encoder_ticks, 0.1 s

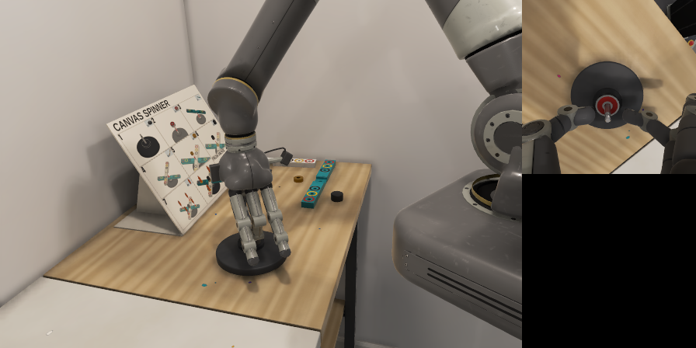R joints -1 30 25 119 -31 42 -133, 481 175 65, -3 0 -100, -94 33 3, 40, tips 0 -33 158, 30 121 160, 0 30 160, -30 120 161. Torso joints 758. Base. Camera -157 606 508, 74 -55 -39, -61 -79 -6
2042,2389,2334,3404,1698,2529,538,40,0,-33,158,30,121,160,0,30,160,-30,120,161,758,0,0,2048

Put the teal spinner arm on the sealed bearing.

2053,2370,2345,3402,1706,2553,519,40,0,-33,158,30,124,157,0,31,160,-30,123,158,758,0,0,2048
